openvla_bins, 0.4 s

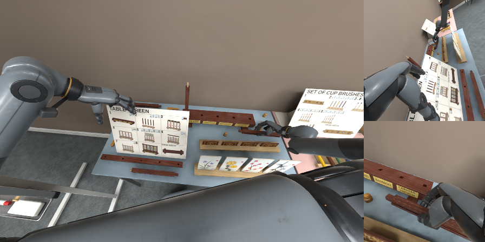R 479 69 761, -40 49 77, 10 -81 57, 15, tips 17 30 123, 25 63 124, 6 62 125, -13 41 59. L -242 -22 455, 0 58 82, -87 40 -28, 96, tips 17 13 122, 29 -106 123, 6 -107 125, -13 -40 67. Base. Head -12 55. Camera 720, 0 -57 -82

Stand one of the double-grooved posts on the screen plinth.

127 126 125 128 128 128 2 128 128 128 128 128 128 128 127 127 128 129 125 128 128 128 128 128 128 255 128 128 128 128 128 128 128 128 128 128 128 128 128 128 128 128 128
